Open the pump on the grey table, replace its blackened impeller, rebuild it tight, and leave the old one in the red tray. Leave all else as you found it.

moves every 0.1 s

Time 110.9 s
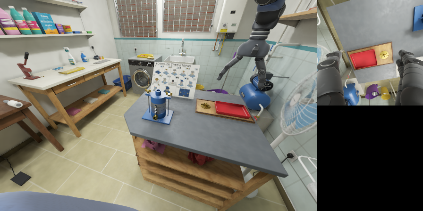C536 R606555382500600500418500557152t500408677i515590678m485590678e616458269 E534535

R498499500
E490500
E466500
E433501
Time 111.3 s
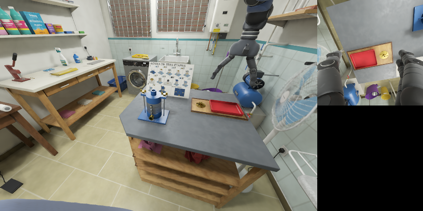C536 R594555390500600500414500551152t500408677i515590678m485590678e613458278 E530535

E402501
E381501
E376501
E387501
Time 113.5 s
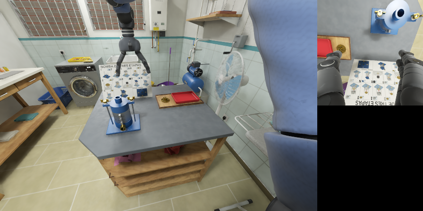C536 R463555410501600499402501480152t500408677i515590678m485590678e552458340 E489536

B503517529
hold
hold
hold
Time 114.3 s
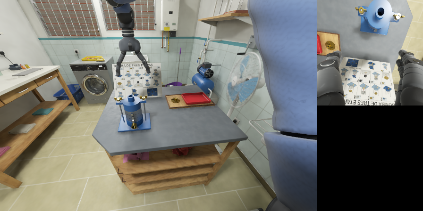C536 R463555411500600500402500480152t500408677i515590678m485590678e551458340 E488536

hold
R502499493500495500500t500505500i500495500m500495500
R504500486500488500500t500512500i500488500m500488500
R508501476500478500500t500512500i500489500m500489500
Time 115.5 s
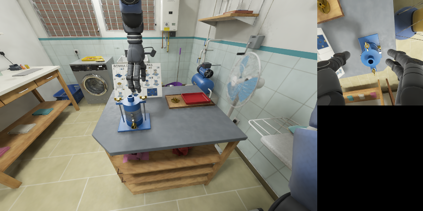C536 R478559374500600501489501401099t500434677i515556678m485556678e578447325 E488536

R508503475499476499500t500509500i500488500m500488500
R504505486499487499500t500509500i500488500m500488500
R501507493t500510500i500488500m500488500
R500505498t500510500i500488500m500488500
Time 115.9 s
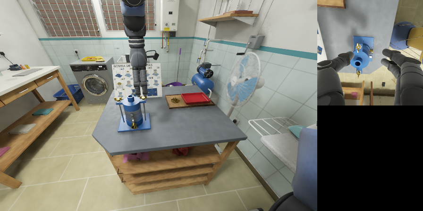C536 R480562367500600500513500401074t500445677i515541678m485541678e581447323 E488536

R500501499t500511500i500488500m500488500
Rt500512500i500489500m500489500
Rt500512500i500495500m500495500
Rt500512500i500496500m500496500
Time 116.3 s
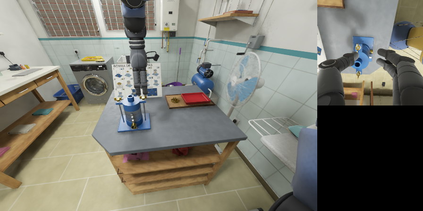C536 R481562367500600500512500401048t500459677i515529678m485529678e582447323 E488536

Rt500512500
Rt500503499i500496499m500496499
Rt500511496i500489497m500489497
Rt500502500i500499500m500499500
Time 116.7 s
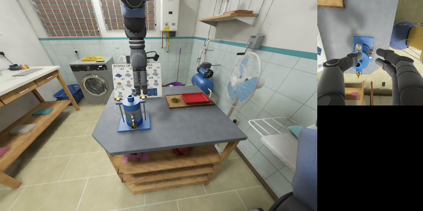C536 R481562367500600500512500401036t500468676i515526678m485526678e582447323 E488536

Rt500512498i500494499m500494499
Rt500499502i500506502m500506502
hold
R498498498
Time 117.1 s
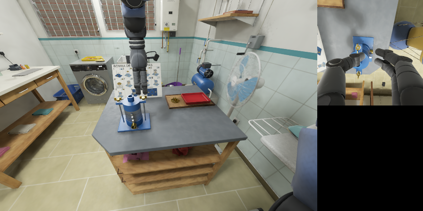C536 R481562367500600500512500401029t500473676i515525678m485525678e582447323 E488536

hold
R498498498
hold
hold
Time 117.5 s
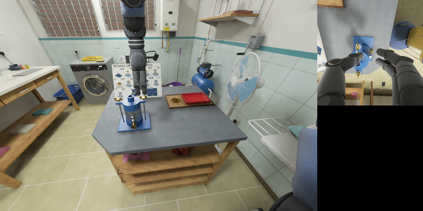C536 R480562367500600500512500401033t500472676i515527678m485527678e581447323 E488536

R499504499
R499510499
R500520499e501508510
R500527499e501511514
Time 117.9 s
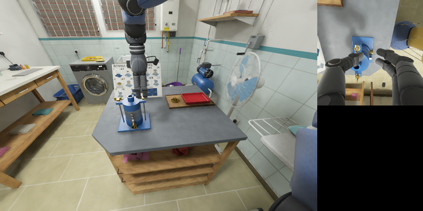C536 R480568367501600500512500401033t500472676i515527678m485527678e581448326 E488536

R500529499e501512516
R499524499e501511514
R499517498e501508511
R500510499e502506507
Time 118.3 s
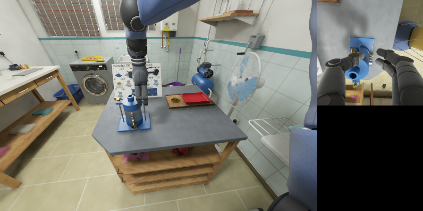C536 R481578367501600500512500401033t500472676i515527678m485527678e580452331 E488536

R507503505e508504503
R514500511e513504501
R510498517500500501500e508503503
R502499521
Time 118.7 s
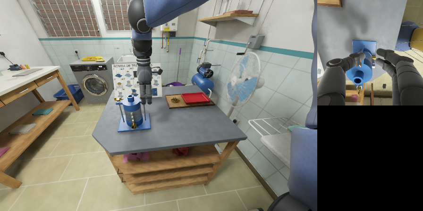C536 R485579373499600500512500401030t500475676i515527678m485527678e583454332 E488536

R490499520t500496501
R481499514t500495502
R477499503t500495501
R477499492
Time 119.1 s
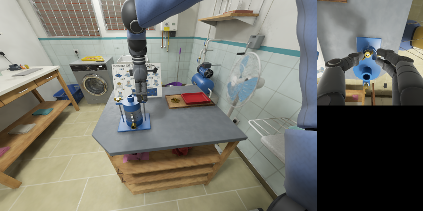C536 R478579377500600499512499401035t500469677i515527678m485527678e577455334 E488536

R484498482
R492498477t500501500e499497496
R504498477t500503500
R513498481
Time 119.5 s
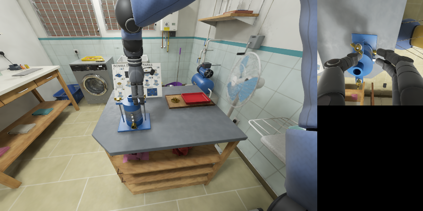C536 R476579369500600500512500401037t500467678i515527678m485527678e576453333 E488536

R520499490500500500500t500505499
R523500501t500505499
R519499512
R511499520
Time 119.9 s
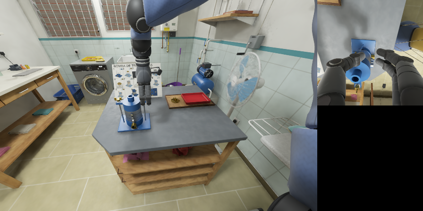C536 R484578370499600500513500401029t500475676i515527678m485527678e583454332 E488536

R499500522
R489500520t500496501e484502507
R481499512t500495501e479500506
R476499502t500494501e479501506
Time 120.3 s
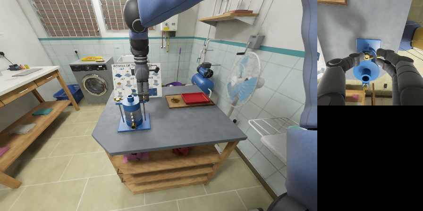C536 R480579377500600500512500401032t500472677i515527678m485527678e578454334 E488536

R478499491
R484498483t500498500
R494498478
R504499477t500502500
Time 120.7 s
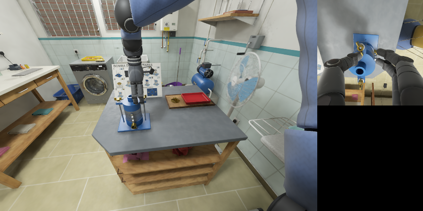C536 R475579370500600501512501401037t500467677i515527678m485527678e575454334 E488536

R514499483
R520499491t500505499e520500495
R522499503t500504499e518501496
R519499513e513503500
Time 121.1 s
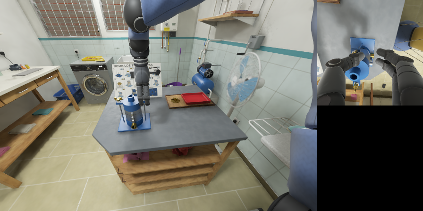C536 R483578369499600500513501401030t500474676i515527678m485527678e582453332 E488536

R510499520e503504504
R499500523e493504507
R487500519t500496501
R479499512
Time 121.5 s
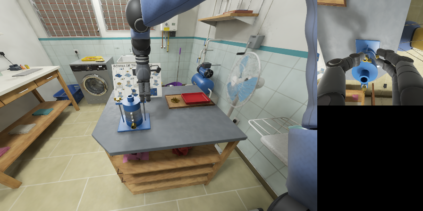C536 R482578377500600500512500401031t500474676i515527678m485527678e580454333 E488536

R477499501t500495502
R478499490
R485498482
R495498478e501498497
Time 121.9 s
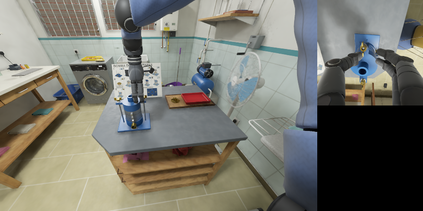C536 R475578372500600500512500401036t500468678i515527678m485527678e575454334 E488536

R507499478t500502499e511498495
R515499483t500503499
R520499493t500504499
R523499504t500504499
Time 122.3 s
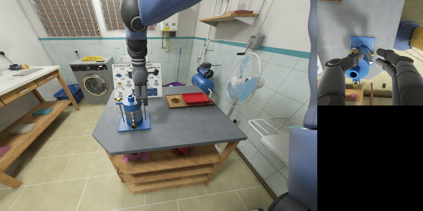C536 R481578367500600501513501401033t500472677i515527678m485527678e581453332 E488536

R517499514
R509500521
R497500523e490502506
R487500519t500496501
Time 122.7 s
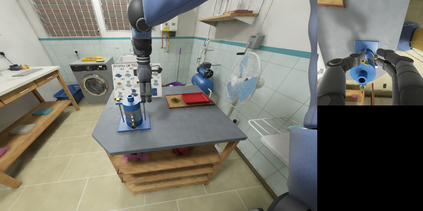C536 R483578376499600500512500401029t500475676i515527678m485527678e582454333 E488536

R479499510t500495501
R476499500t500495501
R479499489
R486498481
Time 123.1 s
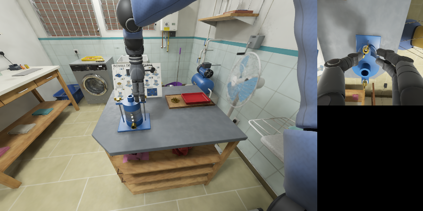C536 R475578374500600500512500401036t500469677i515527678m485527678e575455335 E488536

R497498477e503498496
R507498478
R516498485t500503500
R520499492t500504500
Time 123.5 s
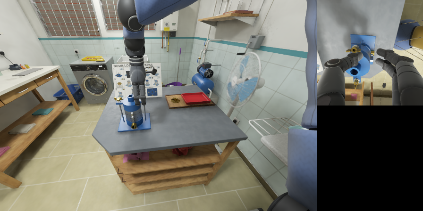C536 R479578367500600501513501401034t500470677i515527678m485527678e579453332 E488536

R516501498t500504500
R506500500t500502500
hold
Rt500499500
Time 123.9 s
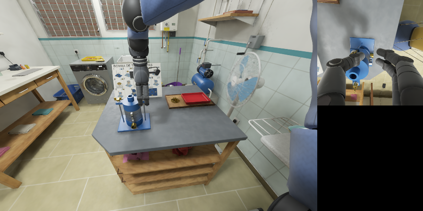C536 R482578367500600500512500401031t500474677i515527678m485527678e582453332 E488536

R500499501
R507499507t500498500
R511499515t500497500
R506499520t500496500e500502503
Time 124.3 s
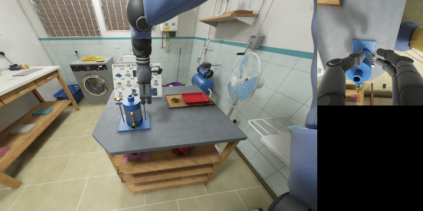C536 R485578372500600500512500401032t500473676i515527678m485527678e584454332 E488536

R497499521
R485498516
R479498508t500500501
R478498497
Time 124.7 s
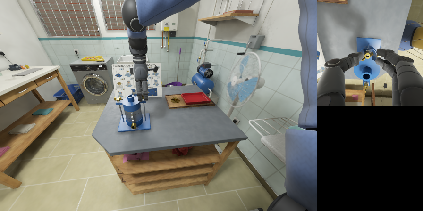C536 R479578377500600500512500401034t500471677i515527678m485527678e578455334 E488536

R481499489t500501500
R491499493
R501500502
R506501508e503502501
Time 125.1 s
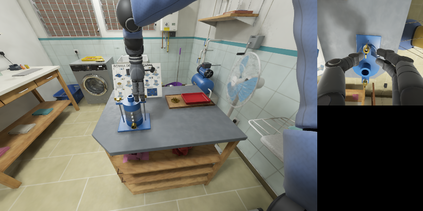C536 R476578376500600500512500401033t500472676i515527678m485527678e575455335 E488536

R507501509
R506500507
R504500505
R502500502
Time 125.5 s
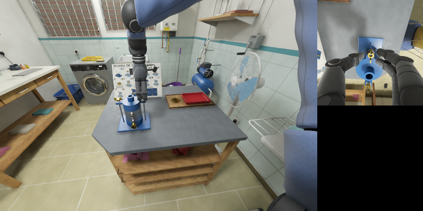C536 R479579380500600500512500401033t500472676i515527678m485527678e576455335 E488536

hold
hold
Rt500504500i500495500m500495500
Rt500505500
Ri500494500m500494500
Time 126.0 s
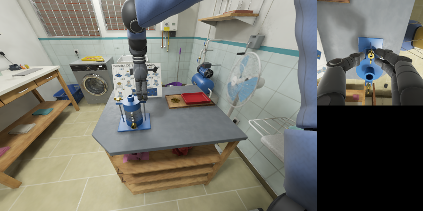C536 R479579380500600500512500401025t500475676i515523678m485523678e576455335 E488536

Rt500505500i500494500m500494500
Rt500505500i500494500m500494500
Ri500494500m500494500
Rt500505500i500494500m500494500
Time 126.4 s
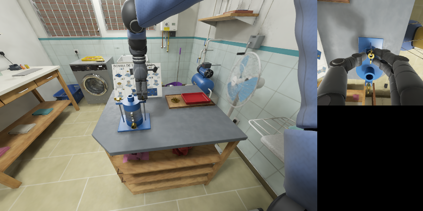C536 R479579380500600500512500401013t500480676i515516678m485516678e576455335 E488536

Rt500505500i500494500m500494500
Ri500494499m500494499
Rt500499500i500499499m500494499
Rt500503499i500497499m500498499
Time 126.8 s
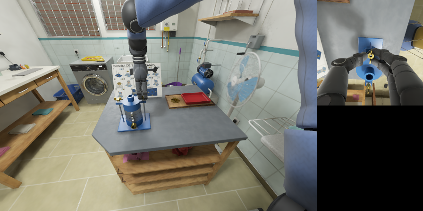C536 R479579380500600500512500401009t500482677i515514679m485512678e576455335 E488536

Rt500506497i500494497m500497498
Ri500494498m500498499
Rt500506498i500494498
R499498499m500497499
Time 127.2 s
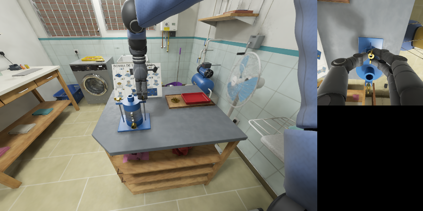C536 R479579380500600500512500401007t500484676i515514679m485512678e576455335 E488536

hold
hold
R499495499
R499490499
R499484499
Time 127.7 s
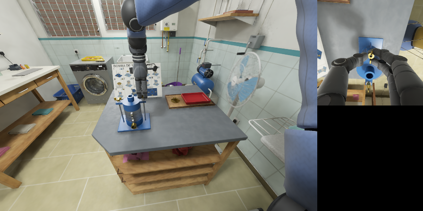C536 R479577380500600500512500401007t500484676i515514679m485512678e576455334 E488536

R500480498
R499482498
R499488499
hold
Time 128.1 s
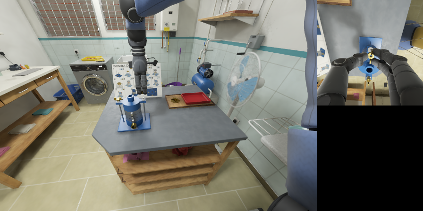C536 R479570380500600500512500401007t500484676i515514679m485512678e577452332 E488536

R499498499
hold
hold
R504498496
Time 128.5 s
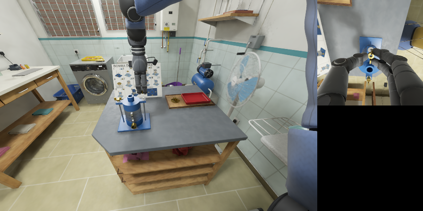C536 R479570380500600500512500401007t500484676i515514679m485512678e577452331 E488536

R511498493e510498496
R522500489
R530505485e533510501
R535516483e541522511
